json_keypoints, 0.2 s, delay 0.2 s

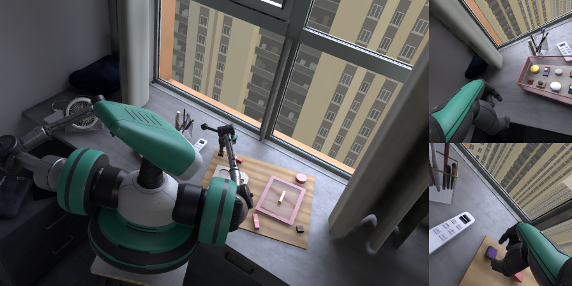R 673 -162 853, -1 0 -100, 99 -11 -1, 22, tips 15 21 125, 15 73 126, 7 44 74, -10 40 66, -22 39 60. L 453 282 1030, 0 -1 -100, -99 -17 0, 23, tips 15 -21 124, 15 -73 126, 7 -44 74, -10 -40 66, -22 -39 60. Base. Camera -625 -201 2046, 74 5 -67, 18 -98 13
{"right": {"points": [673.7, -162.2, 973.4, 652.0, -160.0, 853.6, 693.9, -164.8, 853.3], "thumb": [15.0, 21.2, 124.6], "index": [15.2, 73.1, 125.9], "middle": [6.7, 43.6, 74.2], "ring": [-10.0, 40.4, 66.0], "little": [-21.6, 39.3, 59.8]}, "left": {"points": [453.1, 282.6, 1149.6, 431.9, 278.1, 1029.7, 474.2, 285.3, 1029.6], "thumb": [14.9, -20.7, 124.2], "index": [14.8, -73.3, 125.7], "middle": [6.5, -43.9, 73.7], "ring": [-10.1, -40.3, 66.0], "little": [-21.5, -39.2, 59.6]}, "base": [0.0, 0.0, 0.000]}

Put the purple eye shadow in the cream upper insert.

{"right": {"points": [671.1, -160.9, 964.1, 650.9, -158.8, 844.0, 692.6, -162.6, 844.2], "thumb": [15.1, 20.9, 124.6], "middle": [6.7, 43.6, 74.3], "ring": [-10.1, 40.6, 66.0], "little": [-21.0, 39.1, 59.2]}, "left": {"points": [452.9, 282.8, 1149.6, 431.4, 278.2, 1029.6, 474.3, 285.5, 1029.5], "thumb": [15.1, -20.9, 124.2], "index": [14.7, -72.9, 125.7], "middle": [6.5, -44.0, 74.0], "ring": [-10.1, -40.5, 65.4], "little": [-20.7, -39.3, 59.6]}, "base": [0.1, 0.1, 0.000]}
